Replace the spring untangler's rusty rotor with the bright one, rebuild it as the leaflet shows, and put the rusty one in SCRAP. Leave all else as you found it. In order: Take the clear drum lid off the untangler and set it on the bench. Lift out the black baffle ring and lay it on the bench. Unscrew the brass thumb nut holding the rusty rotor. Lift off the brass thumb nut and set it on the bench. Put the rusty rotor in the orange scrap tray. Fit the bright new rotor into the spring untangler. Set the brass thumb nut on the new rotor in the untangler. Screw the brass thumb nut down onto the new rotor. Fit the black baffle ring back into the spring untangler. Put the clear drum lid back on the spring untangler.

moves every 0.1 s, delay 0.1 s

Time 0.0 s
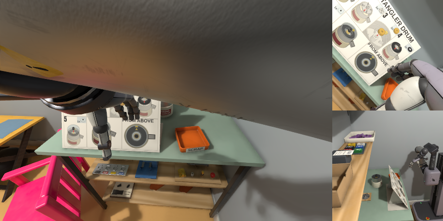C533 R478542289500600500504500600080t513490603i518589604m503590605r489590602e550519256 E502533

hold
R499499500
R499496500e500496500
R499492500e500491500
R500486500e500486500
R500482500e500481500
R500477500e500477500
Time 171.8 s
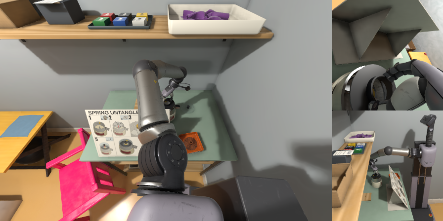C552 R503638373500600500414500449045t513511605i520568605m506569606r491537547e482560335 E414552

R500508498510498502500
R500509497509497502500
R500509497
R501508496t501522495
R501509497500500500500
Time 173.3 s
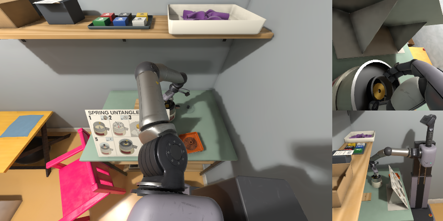C552 R503646373499600503412501453045t513511604i520568605m506569606r491537547e484563336 E414552

R500504500499497499500
hold
R499501499
R499500499500499500500
hold
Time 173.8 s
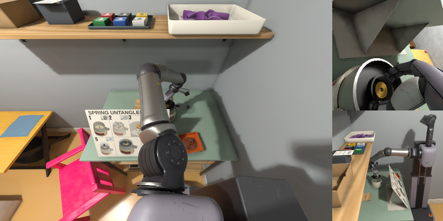C552 R503647373500600502413500450045t513511604i520568605m506569606r491537547e485564337 E414552

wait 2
Rt500511499i500495500m500494499
Rt499500500i500499500m500499500
Rt500499500i500502500m500501500
Rt500498500i500503500m500503500
Rt500497500i500504500m500504500
Rt500494500i500505500m500506500r500499502
Rt500495500i500503500m500503500r500498505
Rt500498500r501498505
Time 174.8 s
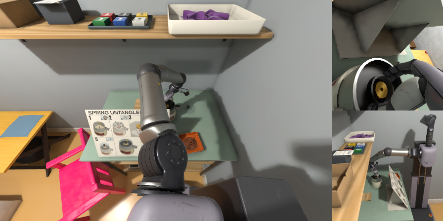C552 R503647373500600501413500450056t512505604i520574606m506574606r491536548e485564337 E414552

R500495499r501498505
R500487499499500500500m500499500r500499504
R501478499499504499500t500504500i499499500r500500503
R503471500499511500500t501511500i499496500m500495499r500500501e496487496
R511472504500518500500t500502500i499500500m500499500r500500501e502489498
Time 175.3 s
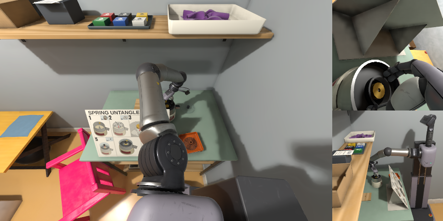C552 R503643373500600501412500452055t512506604i520574606m506574606r492534555e483562336 E414552

R523480509500522500500t500507500i500496500m500495500r500500499
R533489513500524500500t500498500i500498500m500498500r500500501
R540495516500525500500
R543498517500525500500t500499500i500501500m500499500
R544499518500525500500t500499500i500498500
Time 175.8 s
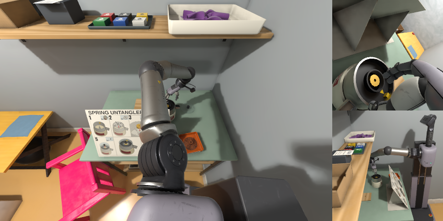C552 R514637378500600500402500482048t513510605i520570606m506570605r492534555e491564337 E414552

R544499517500525500500t500502500i500499500
R544499517500525500500t500509499i500496499m500496499r500500499
R543501517501525500500t500501500i501500500m500499500r500500499
R540504516501525500500t500507500i500496500m500496500
R536508514501525500500t500499500i500497500m500498500r500500501
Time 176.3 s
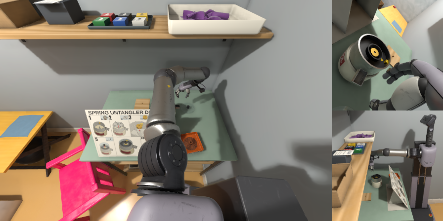C552 R532637385500600500401500517041t513514604i520568605m505567605r492534555e503574339 E414552

R530514512501525499500t500506500m500497500r500500501
R524520509501525499500t500499500i500498500
R518527507501525499500t500506499i500497500m500497500r500500499
R512534504500525500500t500499500r500500499
R506539502500525500500t500506500i500497500m500497500
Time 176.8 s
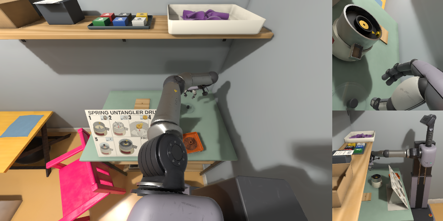C552 R544645390500600500414500550032t513518604i520563605m505563605r492534555e509579338 E414552

R502539500500523500500t500498500i500499500m500499500r500500501
R500534499500519500500
R499523499500513499500t500497500
R499513499
hold
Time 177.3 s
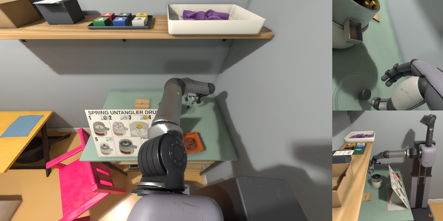C552 R545659391500600500431500572032t513517604i520562605m505561605r492534556e510581338 E414552

hold
hold
hold
R499503499501500500500
R499507499
R498513499
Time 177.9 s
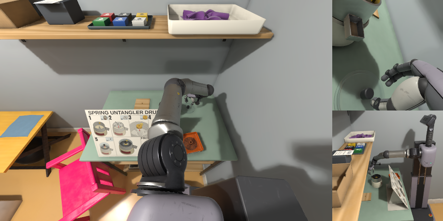C552 R545660391500600500432500573032t513517604i520562605m505561605r492534556e510582338 E414552

R498517499
R498518499
R499518499
R499516499t500506500i500497500m500498500r500500499
R499515499t500502500i500498500
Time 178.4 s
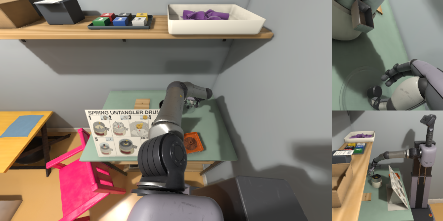C552 R545668391500600500432500573030t513518604i520561605m505561605r492534556e513585337 E414552

Rt500507499i500496500m500497500
R499505499t500499500i500499500m500499500
Rr500500501
Rt500501500i500496500m500497500
Rt500510500i500489500m500489500
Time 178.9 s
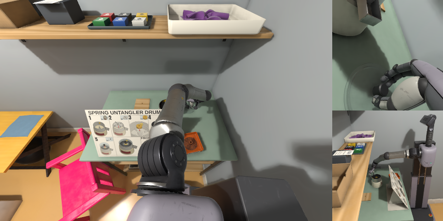C552 R545671391500600500432500573025t513520604i520558605m505558605r492534556e514587337 E414552

Rt500504500i500498500m500498500r500500499
Rt500501500i500498500m500498500r500500499
Rt500506498i499496498m500497498
Rt501514496i499491498m499492497r500500498
Rt502520493i499489497m499490496
Rr500500498
